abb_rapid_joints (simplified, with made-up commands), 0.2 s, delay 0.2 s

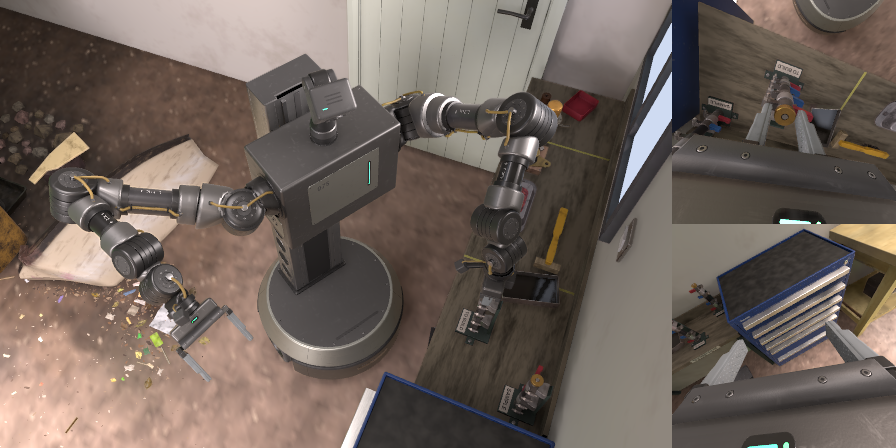R joints 62 129 -51 144 -28 6 -62, 352 -467 334, 83 20 -53, 20 -98 -6, 110. L joints 128 12 -131 99 -53 32 -149, 537 146 205, 0 0 -100, -60 80 0, 34. Torso joints 598. Base. Camera 891 -504 1560, -46 29 -84, 57 82 -4
T_ROB_R: MoveAbsJ [62.2,129.0,-50.7,143.8,-27.7,5.6,-62.0], v10, fine, tool0;
T_ROB_R: g_MoveTo 110.0;
T_ROB_L: MoveAbsJ [128.1,12.1,-130.9,99.4,-53.1,31.7,-149.0], v10, fine, tool0;
T_ROB_L: g_MoveTo 33.8;
Set_torso [597.6];
Set_base [0.0,0.0,0.0];

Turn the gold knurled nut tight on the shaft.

T_ROB_L: MoveAbsJ [124.4,14.4,-123.9,98.3,-61.3,29.4,-104.3], v150, fine, tool0;
Set_base [0.1,0.0,0.0];
